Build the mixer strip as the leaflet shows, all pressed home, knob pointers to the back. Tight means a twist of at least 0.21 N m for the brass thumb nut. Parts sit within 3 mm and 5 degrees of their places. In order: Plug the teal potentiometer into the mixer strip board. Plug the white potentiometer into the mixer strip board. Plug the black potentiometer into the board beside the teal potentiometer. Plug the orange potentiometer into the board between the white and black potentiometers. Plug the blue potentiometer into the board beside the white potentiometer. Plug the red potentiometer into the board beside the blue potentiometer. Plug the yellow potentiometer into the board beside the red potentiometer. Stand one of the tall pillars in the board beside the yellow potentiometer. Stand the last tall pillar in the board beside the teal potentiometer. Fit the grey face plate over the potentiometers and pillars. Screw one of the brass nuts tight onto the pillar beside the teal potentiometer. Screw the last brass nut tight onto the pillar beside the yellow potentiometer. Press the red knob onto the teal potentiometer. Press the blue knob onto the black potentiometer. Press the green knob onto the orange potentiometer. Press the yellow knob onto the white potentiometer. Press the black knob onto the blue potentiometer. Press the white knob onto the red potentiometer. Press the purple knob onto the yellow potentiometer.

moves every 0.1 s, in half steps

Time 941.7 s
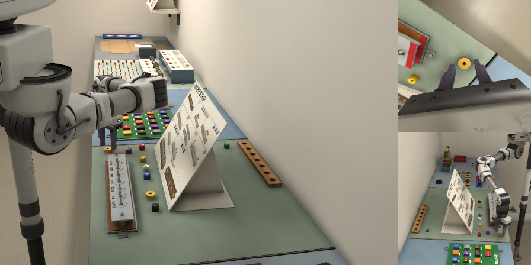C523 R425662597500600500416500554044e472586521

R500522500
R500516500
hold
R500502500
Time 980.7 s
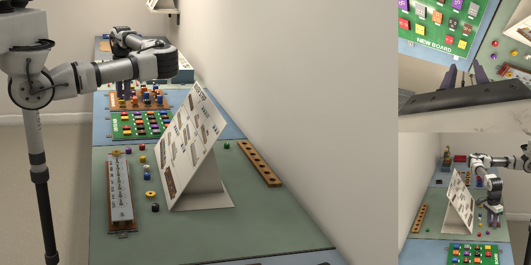C523 R434626631500600500570500429038e478571549

B477546482
B477546482
B476547481
B477547481
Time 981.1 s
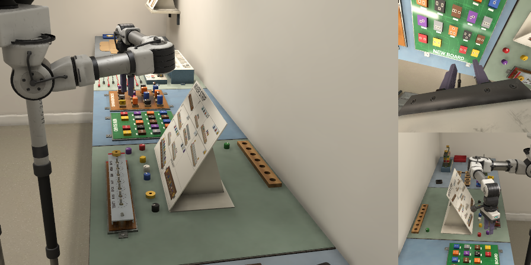C523 R435626648500600500566500425038e474571563

B477547481
B477546482
B476546482
B477546482
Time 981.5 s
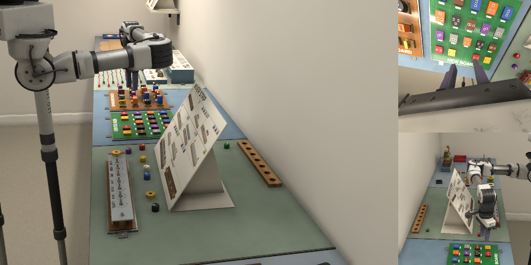C523 R437626664500600500562500422038e472571578

B477546482
B478545482
B478544482
R500500500 B479543483
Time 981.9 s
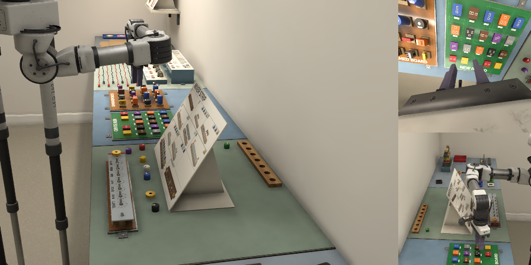C523 R441626680500600500558500418038e470571592

B479542484
B479541484
B480540484
B481538484
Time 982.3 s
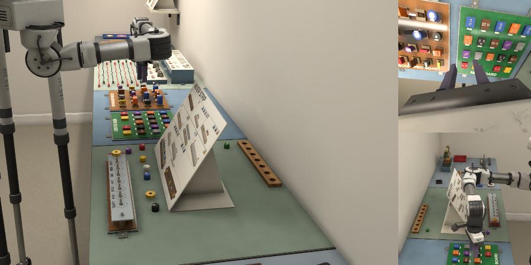C523 R444626694500600500554500416038e469571605

B481537485
B482535486
B483534487
B484532488
